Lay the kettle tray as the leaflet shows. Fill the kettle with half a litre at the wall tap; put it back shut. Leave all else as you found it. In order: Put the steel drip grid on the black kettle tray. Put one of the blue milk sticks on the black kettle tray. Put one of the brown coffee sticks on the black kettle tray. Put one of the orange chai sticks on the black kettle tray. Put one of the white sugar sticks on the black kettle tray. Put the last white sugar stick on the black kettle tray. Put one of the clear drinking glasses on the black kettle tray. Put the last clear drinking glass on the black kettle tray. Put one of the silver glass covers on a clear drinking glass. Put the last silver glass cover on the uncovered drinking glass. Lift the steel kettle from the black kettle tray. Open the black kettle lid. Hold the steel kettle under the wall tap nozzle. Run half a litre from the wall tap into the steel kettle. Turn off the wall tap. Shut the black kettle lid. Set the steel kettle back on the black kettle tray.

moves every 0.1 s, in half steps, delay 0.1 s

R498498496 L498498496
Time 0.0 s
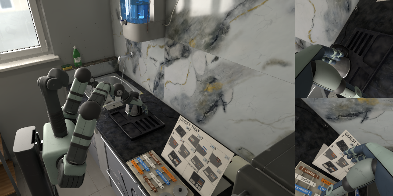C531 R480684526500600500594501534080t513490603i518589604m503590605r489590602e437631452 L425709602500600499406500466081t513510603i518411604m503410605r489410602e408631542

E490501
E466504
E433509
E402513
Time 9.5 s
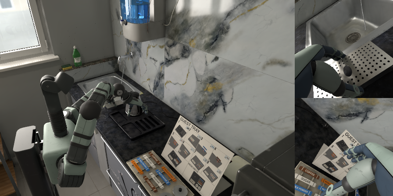C531 R480684526500600500594501534080t513490603i518589604m503590605r489590602e437631451 L421762684532593519550500413065t512499604i520421605m506421605r491466551e410682590

L508426450500530500500
L508434437500534500500r500499498
L510442431500534500500
L508448431499534502500
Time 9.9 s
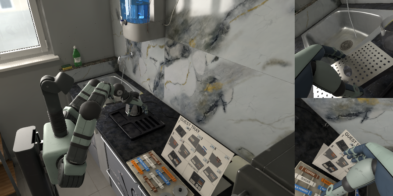C531 R480684525500600500594501534080t513490603i518589604m503590605r489590602e437631452 L423749673536593512531500405065t512499604i520421605m506421605r491466549e410663583

L507450428499534502500t502476498r500499498
L506454425500534500500
L501460426498534499500
L499464427498534499500
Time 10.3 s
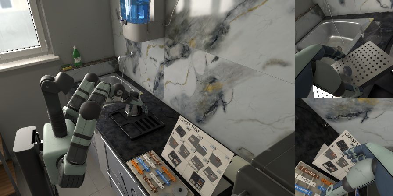C531 R480684525499600500594501534080t513490603i518589604m503590605r489590602e437631452 L424738656537593501502500400065t513499604i520421605m506421605r491464547e407651576

L497468431500532500500e490468475
L496474439499528502500
L496478452499522502500t502478499m499511499
L498482465500514500500
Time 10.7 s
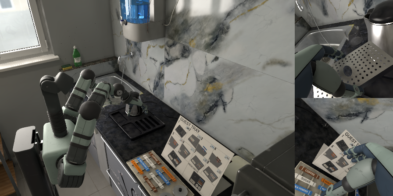C531 R480684526500600500594501534080t513490603i518589604m503590605r489590602e437631452 L424733644536593494483500401065t513499604i520421605m506421605r491464547e405644570

L497492484498506499500i500511500
L498496495m500511500
Lt500479500
Lt500480500m500510500
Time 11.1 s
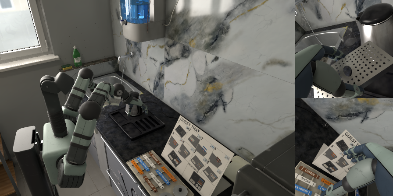C531 R480684526500600500594501534080t513490603i518589604m503590605r489590602e437631452 L424732641536593492478500402065t514499604i520421605m505421605r491464547e404643570

R498494495 L499494497t500481500i499510501m500509500
R498482495e501486503 L499482497t501477499i499511501m500511499e501488503
R499470497e503472503 L499468497t501476499i499512501e501472504
R499466497e502466505 L499464497t501476499e501468504
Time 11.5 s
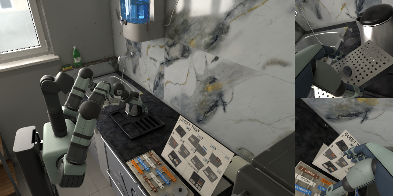C531 R480681526500600500594501534080t513490603i518589604m503590605r489590602e437628452 L424729641536593492478500402065t513499604i520421605m505421605r491464547e404639569

R497474497e501476504 L499474497e501476503
Re501490504 L499488497e501492503
hold
hold
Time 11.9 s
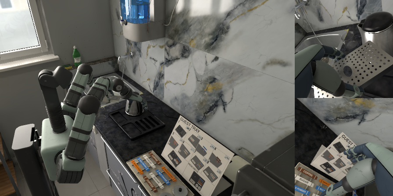C531 R480677526500600500594501534080t513490603i518589604m503590605r489590602e437625452 L424725641536593492478500402065t513499604i520421605m505421605r491464547e404636570

hold
hold
L501506496502508501500
L508516496502518501500
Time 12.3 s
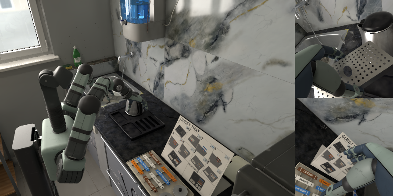C531 R480677526500600500594501534080t513490603i518589604m503590605r489590602e437625452 L424725641536593492478500403065t513499604i520421605m505421605r491464547e403637570

L513526498501526498500
L515530501500532500500
L515534499500534500500
L518534496500534500500
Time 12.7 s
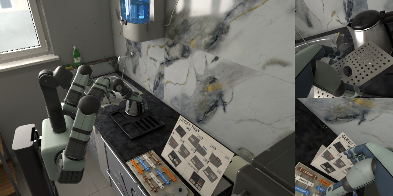C531 R480677526500600500594501534080t513490603i518589604m503590605r489590602e437625452 L427732641534593485458500409065t513499604i520421605m505421605r491464547e400643579

L518538496500536500500
L520540499500536500500
L519544500500534500500
L519548500500534500500
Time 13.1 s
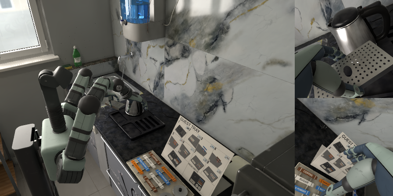C531 R480677526500600500594501534080t513490603i518589604m503590605r489590602e437625452 L431741641528593476435500424065t513499604i520421605m505421605r491464547e397654587

L517554500500534500500
L516556502501532498500
L510552502501524498500
L504542499500514500500
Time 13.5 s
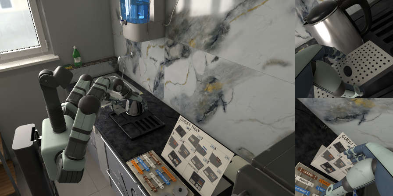C531 R480677526500600500594501534080t513490603i518589604m503590605r489590602e437625452 L435755642521593469417500444065t513499604i520421605m505421605r491464547e394669595

L501522498502506501500
hold
hold
hold
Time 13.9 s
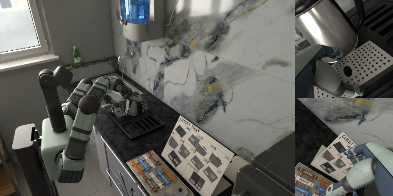C531 R480677526500600500594501534080t513490603i518589604m503590605r489590602e437624452 L436758642520593469416500446065t513499604i520421605m505421605r491464547e394672596

L501514492
L503532486498498499500
L500534487
L500526494
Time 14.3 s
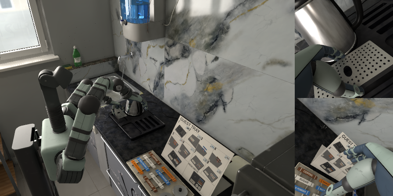C531 R480677526500600500594501534080t513490603i518589604m503590605r489590602e437625452 L436763640520593468416500446065t513499604i520421605m505421605r491464547e395676596

L499520496
L499516497
L499508497
L497502497
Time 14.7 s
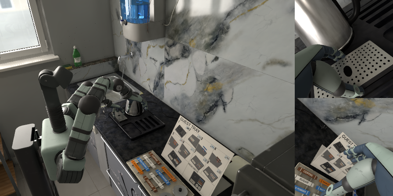C531 R480677526500600500594501534080t513490603i518589604m503590605r489590602e437625452 L436767640521593468416500446065t513499604i520421605m506421605r491464547e394679597

hold
hold
L499498497500500500500
hold
hold
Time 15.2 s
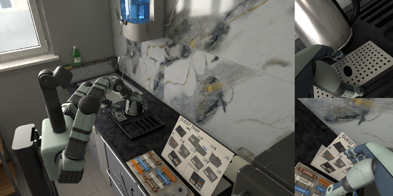C531 R480677526500600500594501534080t513490603i518589604m503590605r489590602e437625452 L436767640521593469416501446065t513499604i520421605m506421605r491464547e394679597

hold
L499496497500500500500
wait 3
Lt501477499i500511501
L499498496t500489500i500505500m500505500
Lt500501500i499500500m501500500
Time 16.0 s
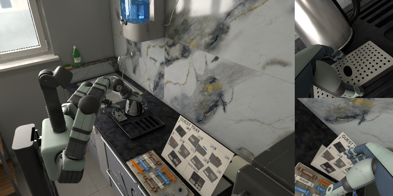C531 R480677526500600500594501534080t513490603i518589604m503590605r489590602e437625452 L436767640521593469416501446066t513500604i520421605m506421605r491464547e394679597

Li500499500m500499500
hold
Lt500500501i500499500m500499500
Lt500501500i500498500m500498500
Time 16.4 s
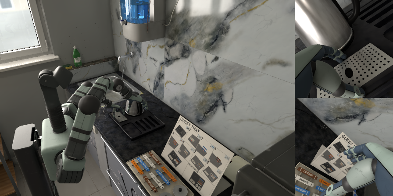C531 R480677526500600500594501534080t513490603i518589604m503590605r489590602e437625452 L436767640521593469416501446069t513501604i520420605m506420605r491464547e394679597

Lt500505500i500495500m500494500r500500501
Lt500506500i500495500m499492500r500501504
Lm499495500r500502505
Lt500501500r500502505
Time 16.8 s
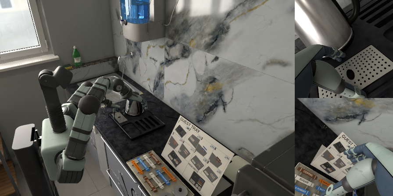C531 R480677526500600500594501534080t513490603i518589604m503590605r489590602e437625452 L436767640521593469416501446081t513508604i520414605m505413605r491466551e394679597

L499484497r500501504
L498464495499500502500m500501500r500500503
L500448481499502502500
L507438464500504500500
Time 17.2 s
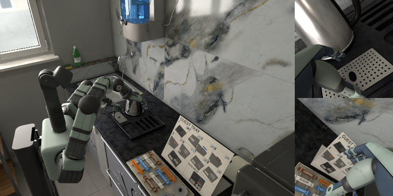C531 R480677526500600500594501534080t513490603i518589604m503590605r489590602e437625452 L437760638520593468416500446080t512507604i520414605m505413605r491466555e396673595

L511432446501506498500m500501500
L512428430500508500500
L513430422500508500500
L514430420500508500500
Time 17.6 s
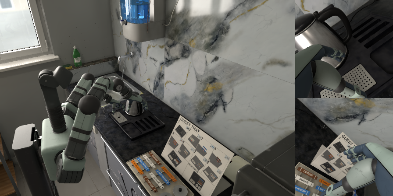C531 R480677526499600500594501534080t513490603i518589604m503590605r489590602e437625452 L440745623519593468413501451080t512507604i520414605m505414605r491466555e402656587

L514432424500508500500
L516434427499508502500
L512442438499508502500
L511454453
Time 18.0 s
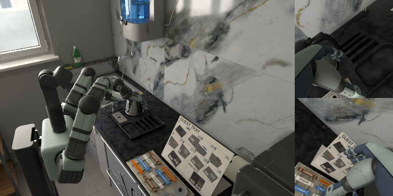C531 R480677525499600500594501534080t513490603i518589604m503590605r489590602e437625452 L443731609517593467410500455080t512507604i520414605m505414605r491466555e406642574

L506472470498504499500
hold
L499498497
hold
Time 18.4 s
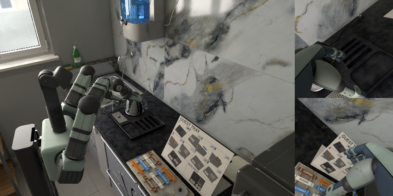C531 R480677526500600500594501534080t513490603i518589604m503590605r489590602e437625452 L443729607517593466410500457080t512507604i520414605m505414605r491466555e407639571

hold
B500502501
B501509505
B501518510
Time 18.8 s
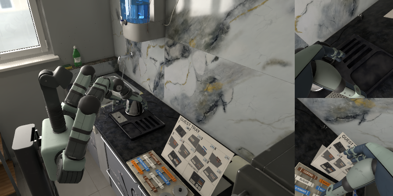C531 R479677527499600500594501535080t513490603i518589604m503590605r489590602e437625454 L443729607517593466410500456080t512507604i520414605m505414605r491466555e406639573

B501527514
R495500509 B502535519
B503542523
B502547526
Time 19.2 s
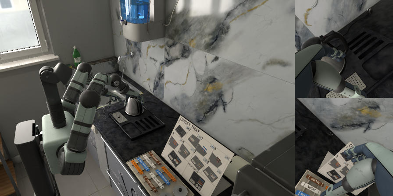C531 R472677547500600500592501540080t513490603i518589604m503590605r489590602e433625471 L430729625519593467413500451080t512507604i520414605m505414605r491466555e396639588

B502551528
B502555530
B503556530
B502558531
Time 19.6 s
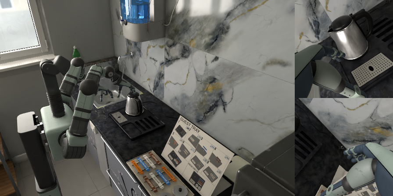C531 R457677577500600500588501548080t513490603i518589604m503590605r489590602e425625498 L409729652522593469417500444080t512507604i520414605m505414605r491466555e378639612

L499498497 B502556530
B502553529
B503549527
B502544524
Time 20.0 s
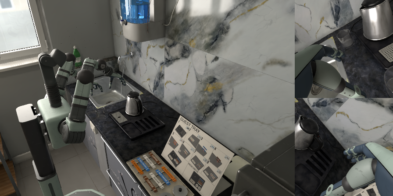C531 R439677607500600499583501556080t513490603i518589604m503590605r489590602e415624525 L385729677524592471423500436080t512507604i520414605m505414605r491466555e358639633

B502537520
B502531517
B502522512
B501513507
